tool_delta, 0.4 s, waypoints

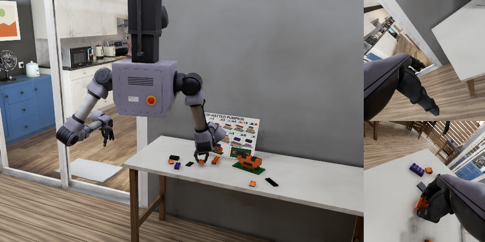R 148 891 1992, 0 100 0, -96 0 27, 25, tips 14 26 124, 22 66 125, 5 66 125, -11 40 60, -27 38 54. L -457 781 2015, 0 100 0, -18 0 -98, 96, tips 15 12 123, 26 -105 124, 5 -106 125, -16 -106 122, -40 -102 103. Base. Camera 929, 1 30 95, 100 -2 0

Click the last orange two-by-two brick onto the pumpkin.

R477443473500500555485t504533486i499482494m500482493r500501497l500502497 L500500500t500500500 B500500500
